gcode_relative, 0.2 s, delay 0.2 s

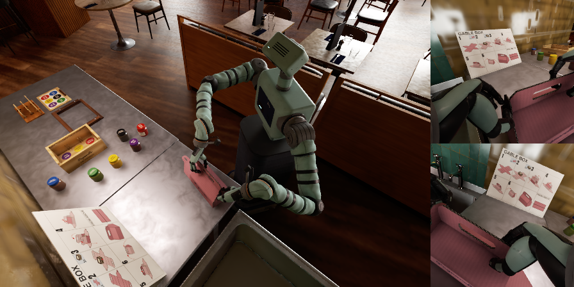R 467 228 1127, -25 29 -92, 91 40 -12, 22, tips 13 22 104, 16 56 105, 4 57 105. L 409 361 1128, 26 -59 -77, -91 -41 0, 5, tips 16 -27 91, 15 -52 92, 5 -36 63. Base. Camera 521 704 1953, -14 -58 -80, -97 25 -1

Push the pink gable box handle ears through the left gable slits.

T1 G91 G1 X11.1 Y-23.5 Z3.6 A0.6 B-1.3 C0.0 S43.9
T1 M100 (thumb) 0.0 -1.1 -0.2
T1 M100 (index) 0.2 1.4 -0.1
T1 M100 (middle) 0.0 1.2 -0.2
T2 G91 G1 X0.0 Y0.0 Z0.0 A0.0 B0.0 C0.0 S5.1
